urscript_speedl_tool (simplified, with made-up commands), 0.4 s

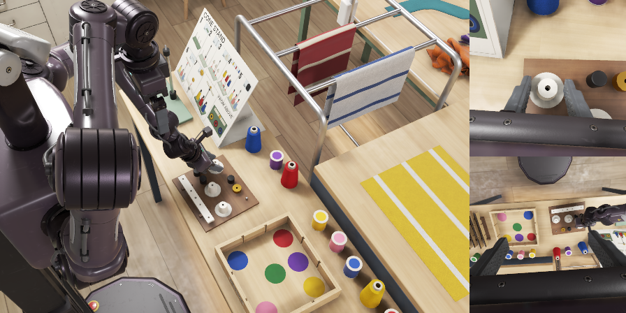R -171 707 641, 0 100 0, -48 0 88, 110. L -71 1291 920, 52 81 28, 47 0 -88, 44. Base. Camera 1327, 0 81 59, 100 0 0

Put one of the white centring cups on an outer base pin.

right: speedl(in_tool([0.000, 0.000, 0.000, 0.00, 0.00, 0.00]), a=5)
right: rq_move(0)
left: speedl(in_tool([0.000, 0.000, 0.000, 0.00, 0.00, 0.00]), a=5)
left: rq_move(205)
set_base([0.000, 0.000, 0.000])
